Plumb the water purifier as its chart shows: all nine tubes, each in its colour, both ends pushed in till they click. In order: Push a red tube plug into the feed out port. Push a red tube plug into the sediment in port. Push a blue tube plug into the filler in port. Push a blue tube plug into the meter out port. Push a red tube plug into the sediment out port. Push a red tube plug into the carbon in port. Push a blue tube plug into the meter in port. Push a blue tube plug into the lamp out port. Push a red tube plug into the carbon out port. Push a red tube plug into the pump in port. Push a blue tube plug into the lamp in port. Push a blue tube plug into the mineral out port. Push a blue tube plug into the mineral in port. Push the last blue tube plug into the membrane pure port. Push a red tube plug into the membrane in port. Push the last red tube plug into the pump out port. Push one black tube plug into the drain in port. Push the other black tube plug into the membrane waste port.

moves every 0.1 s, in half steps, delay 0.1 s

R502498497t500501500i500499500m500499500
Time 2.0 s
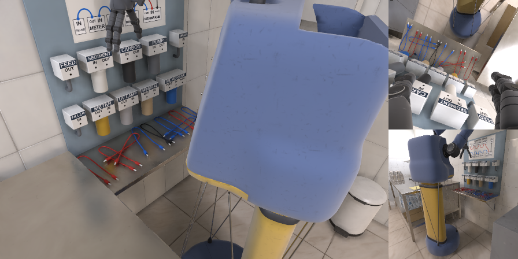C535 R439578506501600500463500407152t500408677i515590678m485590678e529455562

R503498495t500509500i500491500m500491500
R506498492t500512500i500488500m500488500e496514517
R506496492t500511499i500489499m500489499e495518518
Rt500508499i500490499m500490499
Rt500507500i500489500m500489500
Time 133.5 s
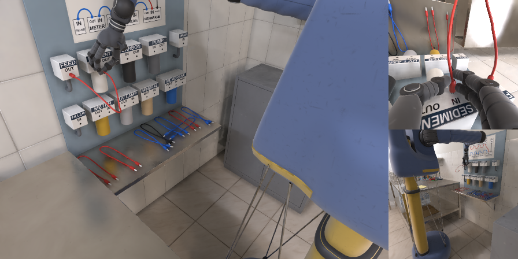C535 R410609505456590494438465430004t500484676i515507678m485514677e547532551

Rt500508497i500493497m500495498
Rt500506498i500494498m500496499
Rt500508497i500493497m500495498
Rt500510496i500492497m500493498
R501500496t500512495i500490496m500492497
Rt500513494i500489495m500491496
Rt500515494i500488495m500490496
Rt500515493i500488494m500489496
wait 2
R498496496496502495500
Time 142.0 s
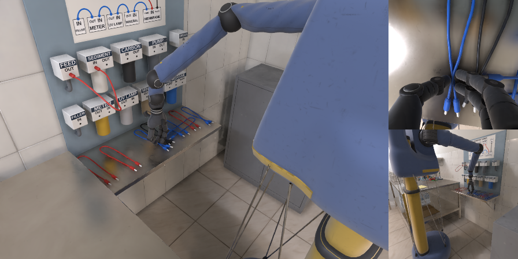C535 R462718527499600499560501580007t500484676i515513678m485514678e544561546

Rt500505500i500495500m500496500
Rt500505500i500495500m500496500
Rt500506500i500494500m500495500
Rt500507499i500493499m500495500
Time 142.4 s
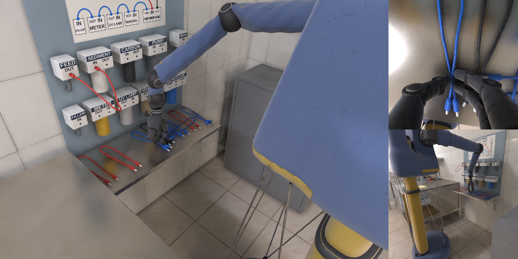C535 R462717527499600499560501580003t500486677i515511679m485511678e544561546

Rt500502499i500493499m500494499
Ri500493499m500492499
Rt500506498i500495498m500496498
Rt500510496i500494497m500495497
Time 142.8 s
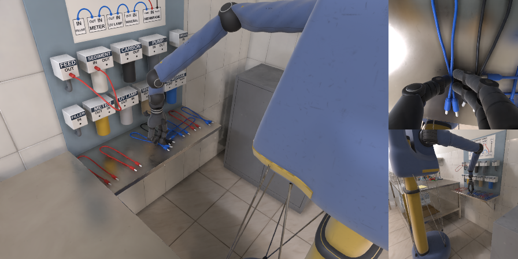C535 R462717527499600500560501580001t500484678i515508680m485508679e544561546

R499504497t500513495i500493496m500494496
Rm500493497
hold
R499502497t500511496
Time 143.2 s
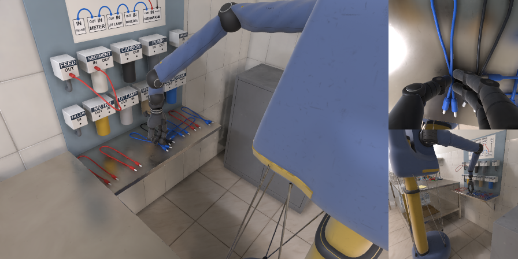C535 R462718527499600499560501580000t500486677i515508679m485509679e544561546

R496502495
R490502486
R480502477
R472502467
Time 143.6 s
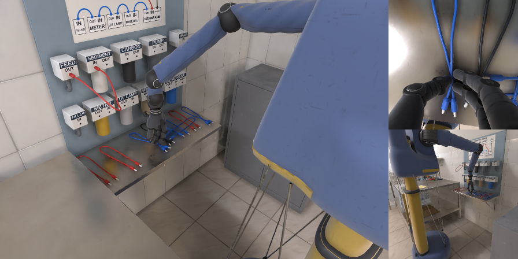C535 R460718525499600500560501580000t500487677i515509679m485509679e543561545

R468502459
R464502457
R464502457
R466502458
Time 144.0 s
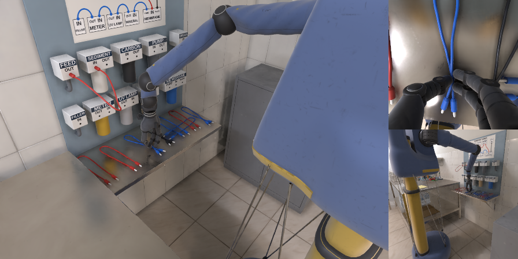C535 R453718518500600500560500580000t500487677i515509679m485509679e538563540

R470502463
R477502470
R484502477
R491502484
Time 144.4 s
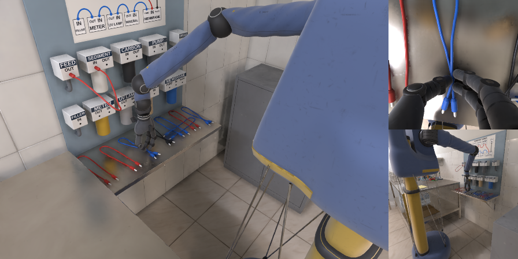C535 R448718512500600500560500580000t500487677i515509679m485509679e533564534

hold
hold
hold
R499494494
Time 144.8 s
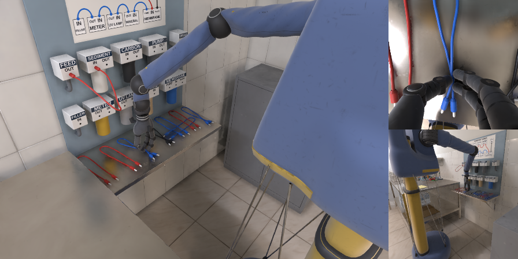C535 R447718511500600500560500580000t500487677i515509679m485509679e532565533

R499484494
R499470497
R502458501
R507456504500498500500
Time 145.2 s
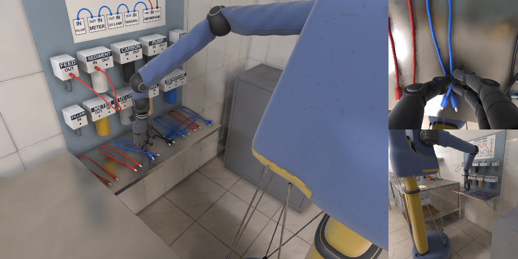C535 R447714511499600500560500580000t500487677i515509679m485509679e532563534

R510460509500496500500
R522474517501492498500
R529486529501488498500
R536496536498486499500
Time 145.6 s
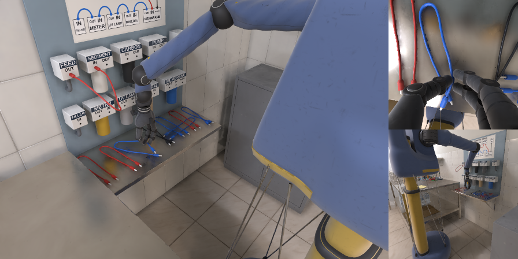C535 R451707515500600501556500583000t500487677i515509679m485509679e536555540

R536500536498486499500
R530510530500488500500
R520520521500490500500
R512532511
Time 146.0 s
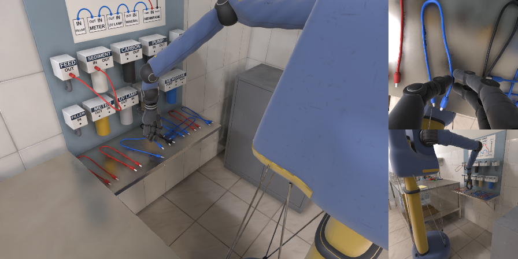C535 R457709521500600500548500587000t500487677i515509679m485509679e540554544

R503538502500498500500
R502534497
R501522498
R501508498
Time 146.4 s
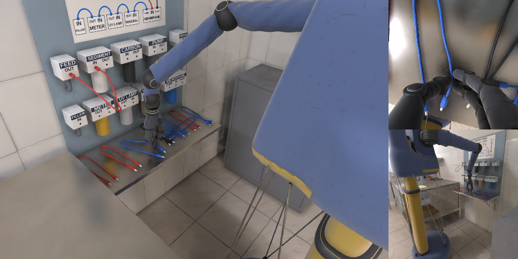C535 R458716523500600499547501588000t500487677i515509679m485509679e540559543

hold
hold
R499498497
hold
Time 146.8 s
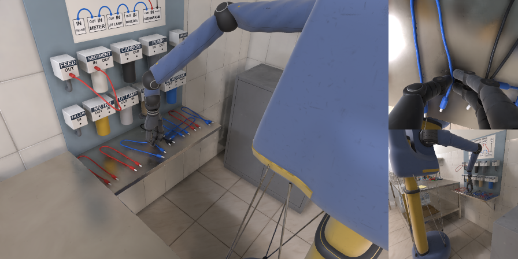C535 R458717523500600500547500588000t500487677i515509679m485509679e540560543

Rt500505497i500498498m500498498
Rt500496499i500507499m500507499
Rt500490499i500513499m500513499
Rt500488500i500514500m500513500
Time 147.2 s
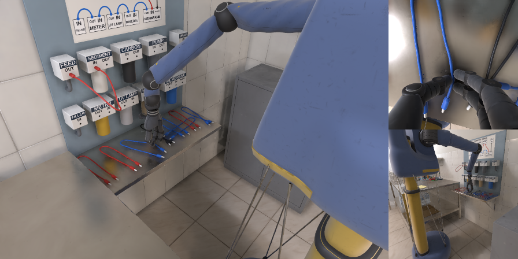C535 R458717523500600500547500588004t500485676i515512678m485512678e540560542

Rt500492500i500509500
hold
Rm500501500
hold
R499490497
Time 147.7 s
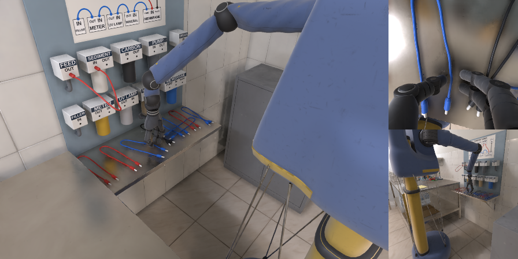C535 R458717523500600500547501588025t500476676i515523678m485523678e540560542

R501478498
R506464502
R514456507500502500500
R530462523500506500500
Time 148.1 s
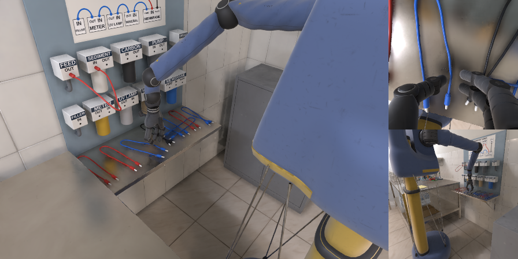C535 R459711523499600500547500588025t500476676i515523678m485523678e542555545

R550474536500510500500
R570486550500512500500e552484545
R581492559500514500500
R582498560500514500500
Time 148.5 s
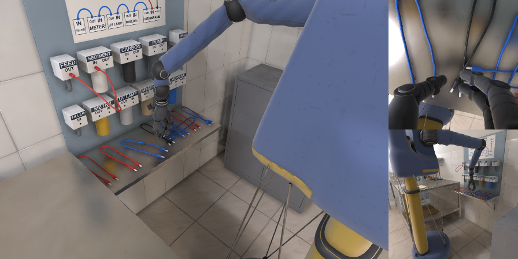C535 R472708534499600500555500584025t500476676i515523678m485523678e554550555

R585500560498516499500
R577500557499514497500e584516544
R574502555501514498500e586530541
R569508549500512500500e580536535
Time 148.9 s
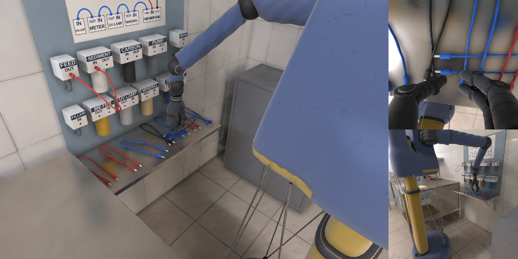C535 R489708546500600500563500578025t500476676i515523678m485523678e571552565

R559512542500510500500e577538528
R542510531500508500500e555534518
R528506519501506498500e530520508
R512500508
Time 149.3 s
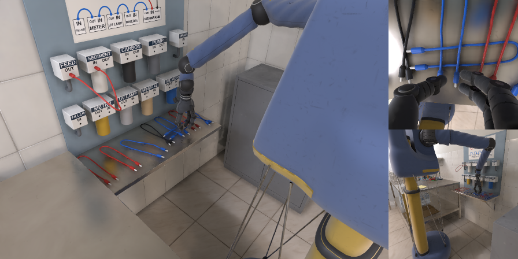C535 R498711553499600500567501574025t500476676i515523678m485523678e582557569

hold
hold
hold
hold
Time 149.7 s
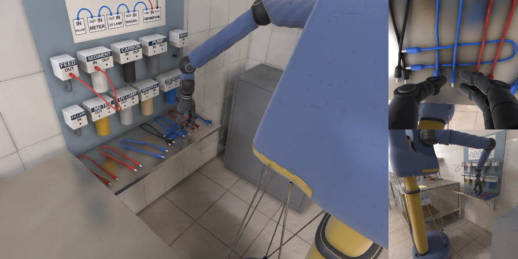C535 R499711554500600500568500573025t500476676i515523678m485523678e584558570

hold
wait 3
R499504497t500501500i500499500m500499500
R501514498t500504499i500497499m500497499
R501526498500502500500t500501500i500499500m500499500
